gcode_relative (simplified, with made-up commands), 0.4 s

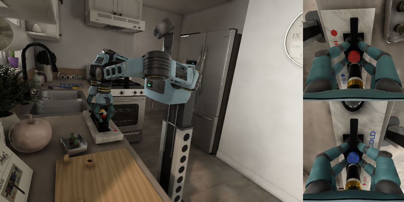R 423 -156 103, 1 0 -100, -100 5 -1, 13, tips 20 -15 130, 19 15 130, -19 14 130, -19 -15 130. L 433 34 103, 0 0 -100, 99 -10 0, 14, tips 19 15 130, 19 -15 130, -19 -13 130, -19 15 130. Base. Camera 677 818 412, -54 -81 -24, -84 53 9

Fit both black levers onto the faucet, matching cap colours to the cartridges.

T1 G91 G1 X0.5 Y-0.1 Z0.3 A0.0 B0.0 C0.0 S16.0
T1 M100 (thumb) 0.8 -15.0 5.3
T1 M100 (index) -2.0 22.1 9.1
T1 M100 (middle) -2.0 23.3 10.1
T1 M100 (ring) -2.0 -23.4 10.1
T2 G91 G1 X0.4 Y0.8 Z0.0 A0.0 B0.0 C0.0 S16.6
T2 M100 (thumb) 0.8 15.2 5.3
T2 M100 (index) 0.0 -23.6 10.3
T2 M100 (middle) 0.0 -22.4 10.2
T2 M100 (ring) 0.0 22.6 9.8
